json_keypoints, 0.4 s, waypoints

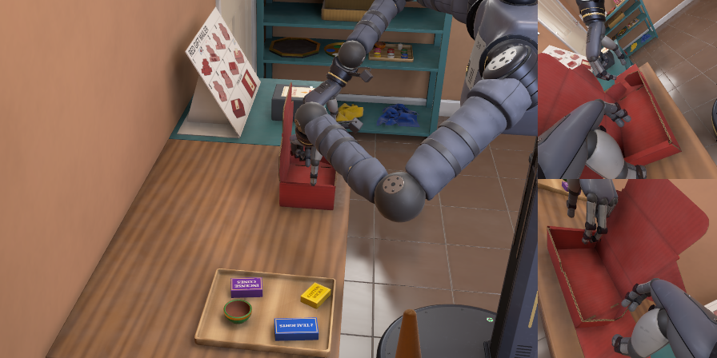R 473 -165 896, -4 3 -100, 82 58 -1, 45, tips 15 17 124, 24 76 125, 7 77 125, -10 40 66, -21 39 60. L 474 60 899, 0 -1 -100, -15 99 -1, 71, tips 15 -4 125, 24 -90 125, 6 -89 125, -10 -40 66, -21 -39 59. Base. Camera 361 1552 1763, 13 -85 -51, -99 -15 0
{"right": {"points": [477.5, -169.6, 1016.0, 446.9, -184.1, 896.4, 499.6, -146.7, 895.8], "thumb": [15.3, 16.7, 124.0], "index": [23.7, 76.0, 125.1], "middle": [6.8, 76.6, 124.8], "ring": [-9.8, 39.8, 66.2], "little": [-21.4, 38.7, 60.0]}, "left": {"points": [473.7, 61.5, 1019.2, 466.9, 105.1, 898.7, 480.9, 15.5, 899.6], "thumb": [14.9, -3.7, 124.6], "index": [23.7, -89.5, 125.5], "middle": [6.3, -89.2, 125.3], "ring": [-9.6, -40.3, 66.3], "little": [-21.3, -38.9, 59.5]}, "base": [0.0, 0.0, 0.000]}

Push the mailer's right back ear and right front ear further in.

{"right": {"points": [476.6, -172.3, 1019.1, 450.7, -179.4, 897.8, 512.4, -159.7, 900.8], "thumb": [14.6, 16.6, 124.2], "index": [23.7, 76.7, 125.0], "middle": [6.7, 76.7, 124.8], "ring": [-9.8, 39.8, 65.6], "little": [-21.2, 38.6, 60.1]}, "left": {"points": [473.9, 22.0, 1005.3, 472.8, 65.9, 884.8, 475.0, -24.6, 885.8], "thumb": [15.0, -3.8, 124.6], "index": [23.6, -89.7, 125.5], "middle": [6.3, -89.1, 125.2], "ring": [-9.7, -40.3, 66.4], "little": [-21.1, -39.0, 59.7]}}
